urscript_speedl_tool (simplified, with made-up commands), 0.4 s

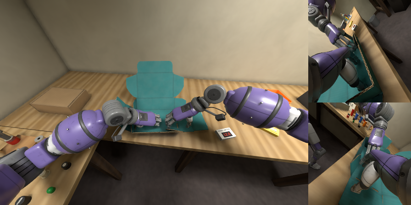R 118 442 266, -1 100 0, -100 -1 -3, 76, tips 15 2 124, 21 93 125, 4 92 125, -12 92 122. L -30 458 282, 0 93 37, -100 3 -7, 75, tips 13 -1 124, 20 -92 126, 4 -89 125, -13 -93 122. Base. Head 0 46. Camera 476, 0 72 69, 100 0 0

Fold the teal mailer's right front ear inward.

right: speedl(in_tool([-0.035, -0.138, -0.019, -0.31, -0.06, -0.03]), a=5)
right: rq_move(54)
right: set_thumb([0.000, 0.000, 0.000])
right: set_index([0.000, 0.000, 0.000])
right: set_middle([0.000, 0.000, 0.000])
right: set_ring([0.000, 0.000, 0.000])
left: speedl(in_tool([0.000, 0.000, 0.000, 0.00, 0.00, 0.00]), a=5)
left: rq_move(95)
left: set_thumb([-0.001, 0.010, -0.001])
left: set_index([0.000, -0.006, -0.001])
left: set_middle([0.000, -0.003, 0.000])
left: set_ring([0.000, 0.000, 0.000])
set_base([0.000, 0.000, 0.000])
set_head([0.00, 0.00])
